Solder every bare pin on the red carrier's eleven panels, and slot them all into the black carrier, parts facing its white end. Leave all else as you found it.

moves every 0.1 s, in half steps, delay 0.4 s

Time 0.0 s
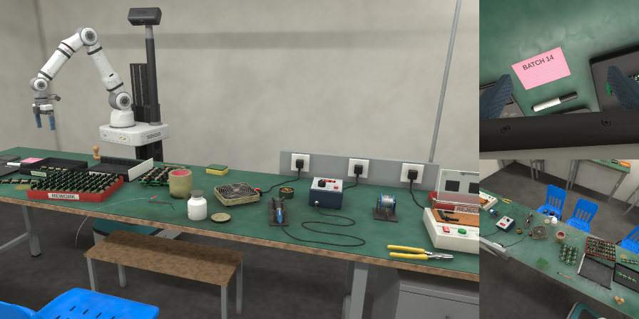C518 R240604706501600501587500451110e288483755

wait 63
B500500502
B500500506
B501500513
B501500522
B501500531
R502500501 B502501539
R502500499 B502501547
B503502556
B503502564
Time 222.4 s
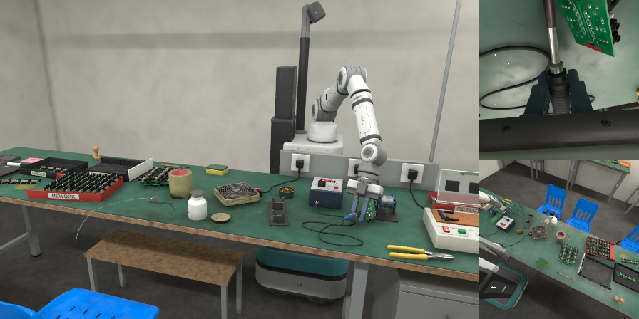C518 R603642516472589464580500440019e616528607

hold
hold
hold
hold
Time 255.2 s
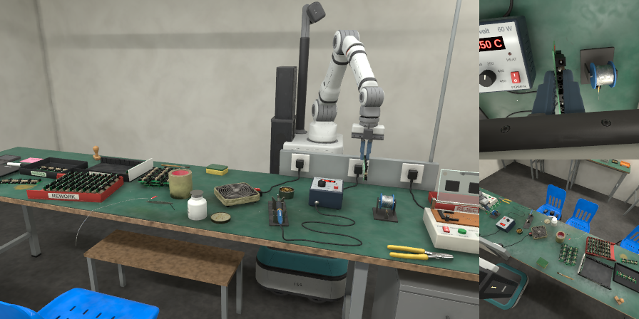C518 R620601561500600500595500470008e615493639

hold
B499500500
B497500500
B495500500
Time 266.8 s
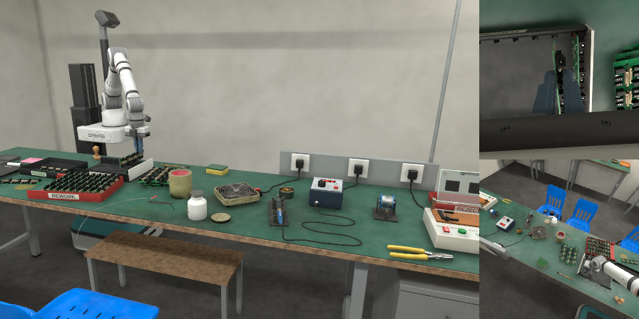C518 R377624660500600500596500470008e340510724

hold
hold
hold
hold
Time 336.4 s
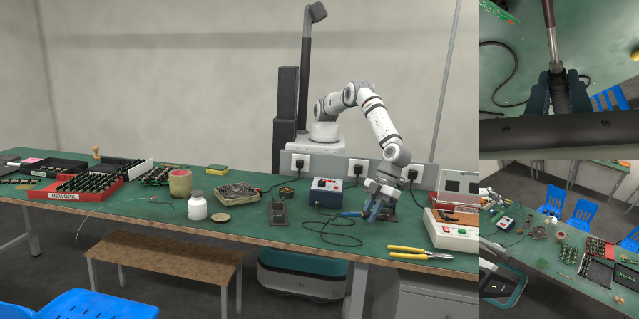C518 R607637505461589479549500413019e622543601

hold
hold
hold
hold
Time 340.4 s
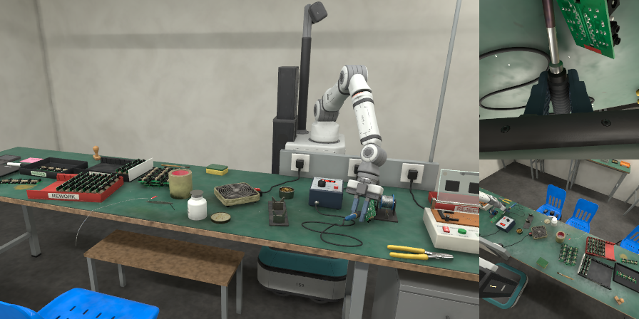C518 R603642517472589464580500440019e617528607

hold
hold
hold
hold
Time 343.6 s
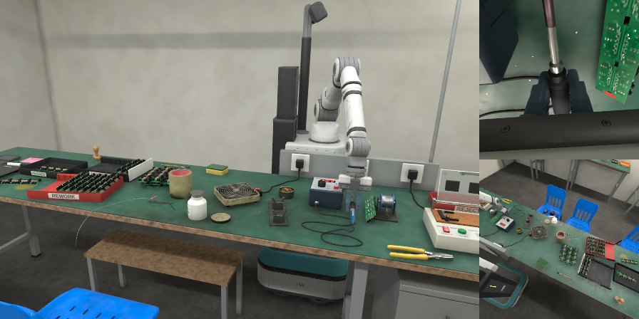C518 R604642533494598480596499471019e610520611

hold
hold
hold
hold
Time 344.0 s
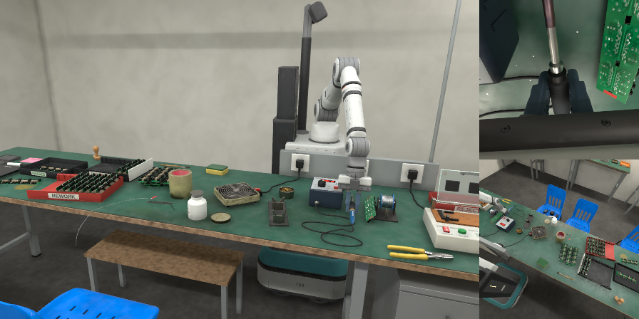C518 R604642533494598480596499471019e610520611

hold
hold
hold
hold
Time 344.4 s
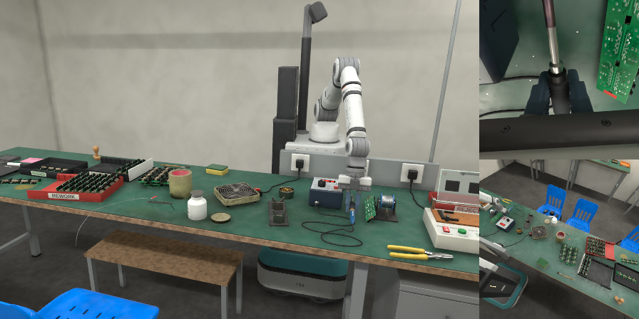C518 R604642533494598480596499471019e610520611

hold
hold
hold
hold
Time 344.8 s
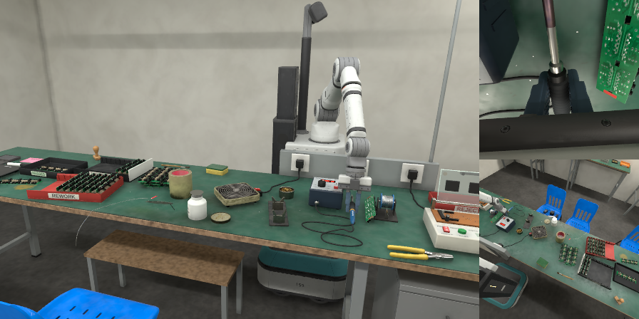C518 R604642533494598480596499471019e610520611

hold
hold
hold
hold
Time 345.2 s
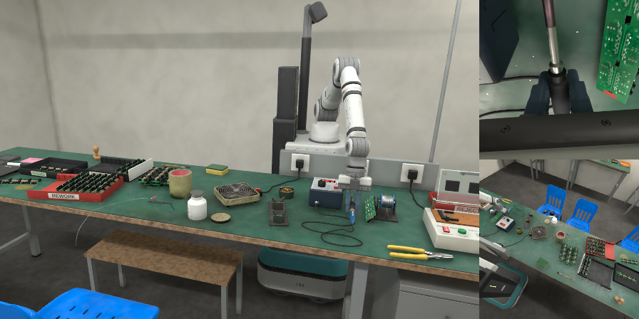C518 R604642533494598480596499471019e610520611

hold
R498470493501500502500
R494436484
R484412477
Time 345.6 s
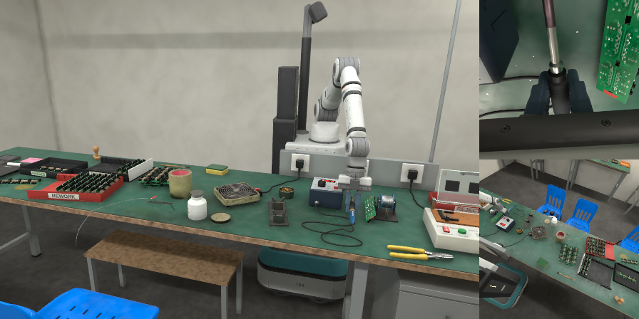C518 R604642533494598480596499471019e610520611

R467410478500498500500
R436434484500494500500
R409464491498492499500
R393486495498490499500
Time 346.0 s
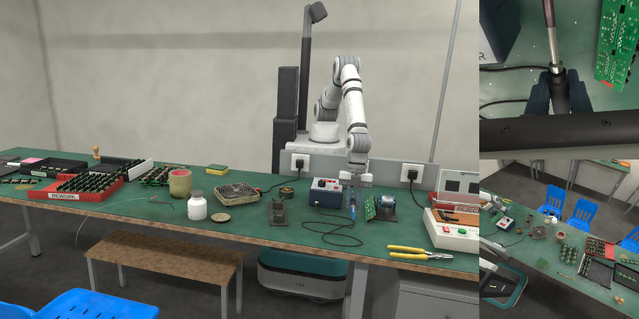C518 R604636531493598481596501471019e610518613

R390494499499488502500
R389498503499488502500
R389500503499490502500
R390506507499490502500
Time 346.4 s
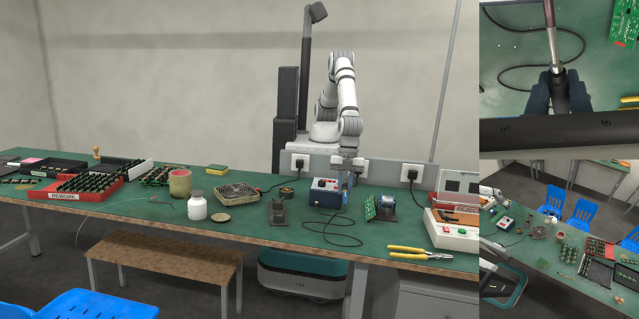C518 R591622528495598480597500474019e604514617

R393516512499488502500
R396528517498488499500
R402536518498490499500
R423546516499492502500
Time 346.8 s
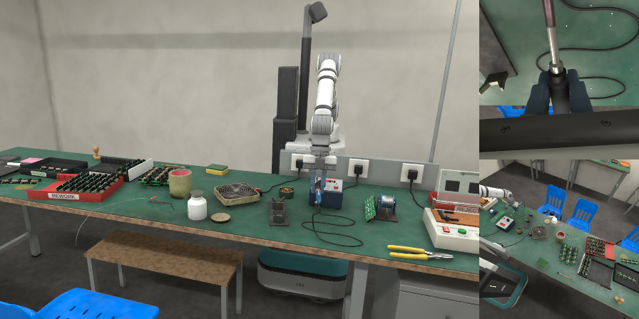C518 R568622527496598479598500483019e592517617

R449554511
R476554504499498502500
R492548500
R500536500
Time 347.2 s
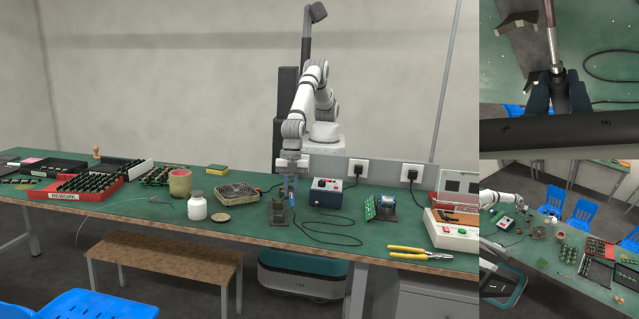C518 R545627530498598478600500491019e579524617

R502524501
R502512501
hold
hold
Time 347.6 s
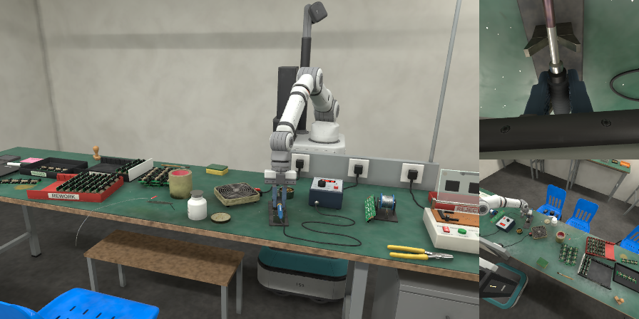C518 R538638532498598479600501494019e574531615

hold
hold
hold
R500498500
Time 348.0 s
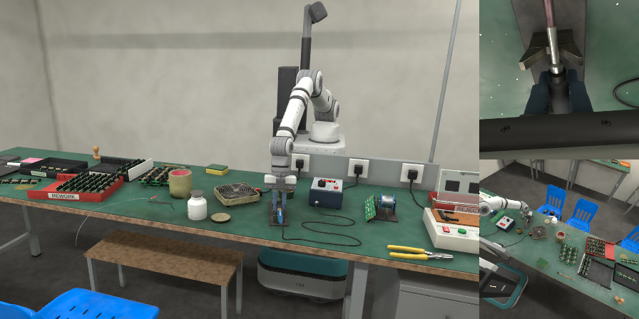C518 R539642532498598478600501493019e574533614

hold
hold
hold
hold
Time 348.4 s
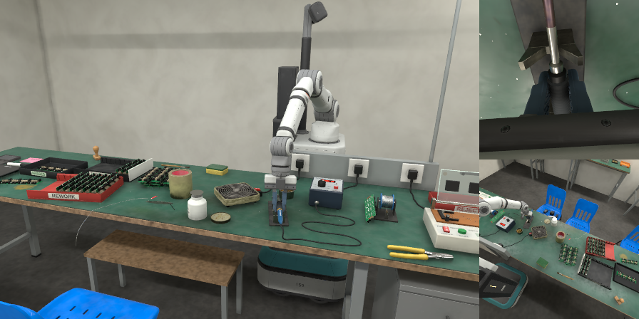C518 R539642532498598478600501493019e574533614

hold
hold
hold
hold
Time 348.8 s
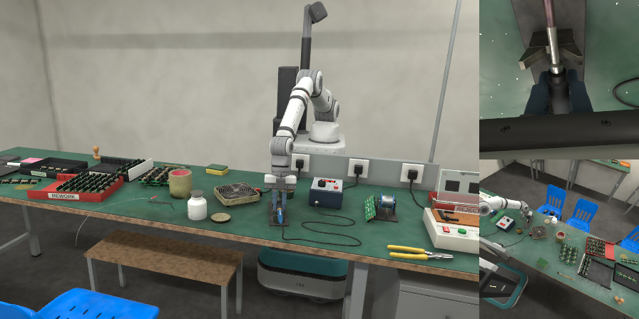C518 R539642532498598478600501493019e574533614

hold
hold
R500500500500500500515
hold
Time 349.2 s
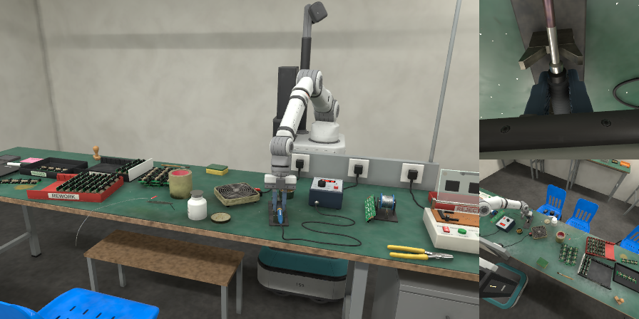C518 R539642532498598478600501493019e574533614

hold
hold
hold
hold
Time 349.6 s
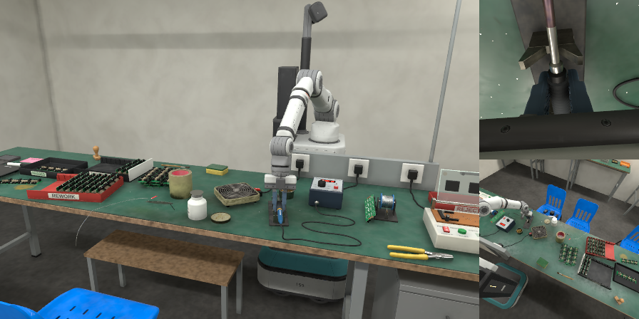C518 R539642532498598478600501493019e574533614

R501484504
R502456509
R514432516
R538424521503502505500
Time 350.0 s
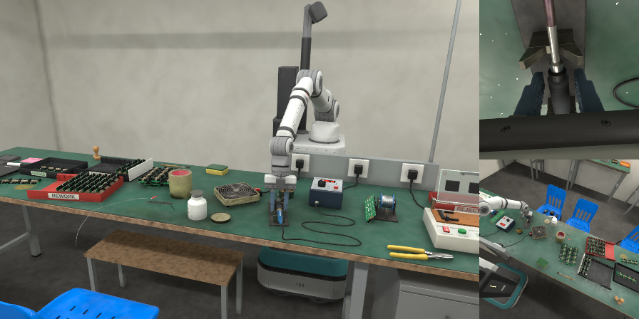C518 R538642532498598478600501493034e574533614

R563432519506504508490
R584448517508504510500
R595464518507506512500
R599468517506506514500
